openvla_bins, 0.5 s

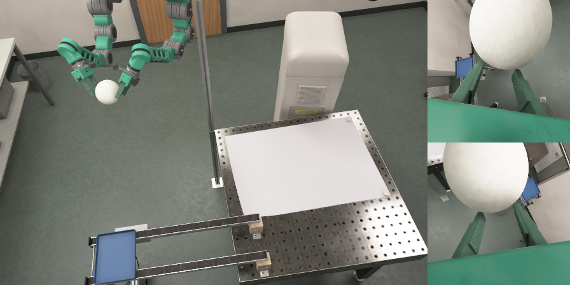R -582 -242 1673, 45 84 30, -20 41 -89, 55. L -458 -229 1651, -52 73 45, 20 -41 89, 55. Base. Camera 1828, -6 -58 -81

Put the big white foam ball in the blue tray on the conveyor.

128 128 128 128 128 128 135 128 128 128 128 128 128 135 147 120 132
